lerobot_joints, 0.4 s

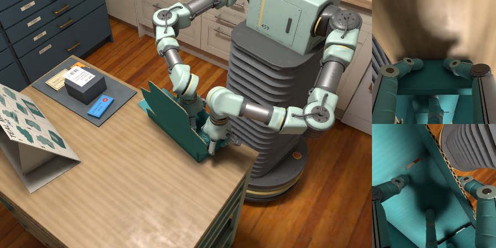R joints 84 14 -96 80 -121 112 95, 482 -54 27, -24 -9 -97, -41 91 2, 79, tips 0 -54 146, 38 18 147, -44 16 145. L joints 74 25 -76 90 -142 116 50, 529 100 39, 0 -5 -100, 90 44 -2, 44, tips 0 27 146, 23 -17 147, -30 -17 147. Torso joints 315. Base. Camera 1103 551 1031, -44 -46 -77, -71 70 -1
{"right_j1.pos": 83.9, "right_j2.pos": 13.8, "right_j3.pos": -95.7, "right_j4.pos": 79.8, "right_j5.pos": -120.9, "right_j6.pos": 112.5, "right_j7.pos": 94.8, "right_grip.pos": 56, "right_thumb_x.pos": 0.0, "right_thumb_y.pos": -54.2, "right_thumb_z.pos": 146.1, "right_index_x.pos": 37.9, "right_index_y.pos": 17.8, "right_index_z.pos": 146.5, "right_middle_x.pos": -43.6, "right_middle_y.pos": 15.7, "right_middle_z.pos": 144.9, "left_j1.pos": 73.9, "left_j2.pos": 24.7, "left_j3.pos": -76.0, "left_j4.pos": 89.9, "left_j5.pos": -142.4, "left_j6.pos": 116.0, "left_j7.pos": 50.3, "left_grip.pos": 31, "left_thumb_x.pos": 0.0, "left_thumb_y.pos": 27.1, "left_thumb_z.pos": 146.5, "left_index_x.pos": 23.2, "left_index_y.pos": -16.6, "left_index_z.pos": 146.8, "left_middle_x.pos": -29.9, "left_middle_y.pos": -17.2, "left_middle_z.pos": 147.1, "t1.pos": 315.4, "forward.pos": 0.0, "left.pos": 0.0, "turn_left.pos": 0.0}

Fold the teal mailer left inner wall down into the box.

{"right_j1.pos": 83.3, "right_j2.pos": 12.6, "right_j3.pos": -97.2, "right_j4.pos": 77.2, "right_j5.pos": -120.5, "right_j6.pos": 113.2, "right_j7.pos": 93.0, "right_grip.pos": 45, "right_thumb_x.pos": 0.0, "right_thumb_y.pos": -54.2, "right_thumb_z.pos": 146.1, "right_index_x.pos": 21.7, "right_index_y.pos": 12.3, "right_index_z.pos": 142.8, "right_middle_x.pos": -42.9, "right_middle_y.pos": 20.8, "right_middle_z.pos": 147.8, "left_j1.pos": 80.0, "left_j2.pos": 23.0, "left_j3.pos": -75.6, "left_j4.pos": 88.8, "left_j5.pos": -139.2, "left_j6.pos": 120.1, "left_j7.pos": 49.6, "left_grip.pos": 29, "left_thumb_x.pos": 0.0, "left_thumb_y.pos": 24.5, "left_thumb_z.pos": 146.4, "left_index_x.pos": 21.6, "left_index_y.pos": -13.2, "left_index_z.pos": 146.6, "left_middle_x.pos": -30.2, "left_middle_y.pos": -17.2, "left_middle_z.pos": 147.6, "t1.pos": 315.1, "forward.pos": 0.1, "left.pos": 0.1, "turn_left.pos": 0.0}
